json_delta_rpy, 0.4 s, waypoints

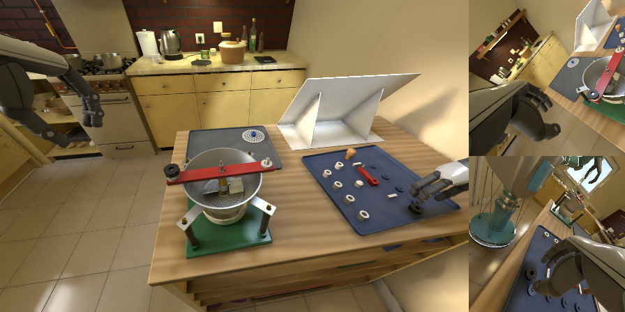R 448 -506 923, 0 1 -100, 0 100 1, 36, tips 15 21 124, 24 73 125, 6 72 125. L 383 244 1163, 0 -1 -100, -99 14 0, 35, tips 15 -22 124, 24 -72 125, 6 -72 125. Base. Camera 180 3 1299, 74 2 -67, 3 -100 0

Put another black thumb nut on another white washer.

{"right": {"position": {"x": -7.8, "y": 5.3, "z": -41.0}, "rotation": {"roll": -0.4, "pitch": 0.0, "yaw": 0.0}, "thumb": {"thumb_x": 0.1, "thumb_y": 1.0, "thumb_z": 0.0}, "index": {"index_x": 0.0, "index_y": -0.5, "index_z": 0.0}, "middle": {"middle_x": 0.0, "middle_y": -1.0, "middle_z": 0.0}}, "left": {"position": {"x": -0.2, "y": 0.0, "z": -0.1}, "thumb": {"thumb_x": 0.1, "thumb_y": 0.2, "thumb_z": 0.0}, "index": {"index_x": 0.0, "index_y": -0.1, "index_z": 0.0}, "middle": {"middle_x": 0.0, "middle_y": -0.3, "middle_z": -0.1}}, "base": {"forward": 0.0, "left": -0.2, "turn_left": 0.0}}
